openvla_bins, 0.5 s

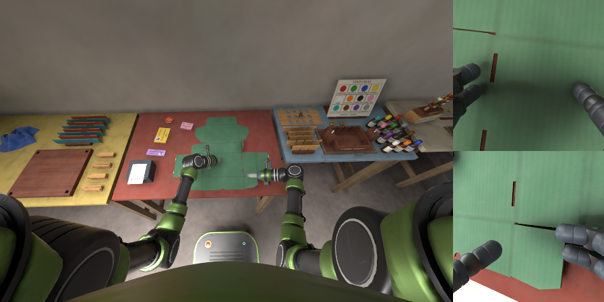R 142 136 906, -48 15 87, 88 7 47, 50, tips 0 -32 130, 12 32 130, -12 38 132. L -100 54 977, -8 2 100, 100 -3 8, 92, tips 0 55 146, 12 -54 146, -12 -55 146. Base. Camera 881, 0 -53 -85

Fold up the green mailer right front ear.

97 116 108 127 132 126 85 128 128 128 128 128 128 128 125 127 128 128 128 128 128 128 201 128 128 127 128 128 128 128 128 128 128 128 128
